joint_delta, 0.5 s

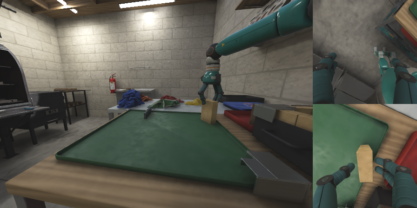R joints 103 84 -93 67 -73 81 -75, 542 -513 113, 0 0 -100, -21 -98 0, 47, tips 0 -33 145, 12 31 147, -12 31 147. L joints 112 114 -59 125 -55 108 -46, 301 364 303, 0 0 -100, 0 -100 0, 126, tips 0 75 145, 12 -74 147, -12 -74 147. Torso joints 435. Base. Head -26 12. Camera 187 -41 207, 88 -43 -20, -43 -90 0

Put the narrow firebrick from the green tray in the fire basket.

R500500500501500500501488t500506500i500492500m500493500 B500500500 E500500
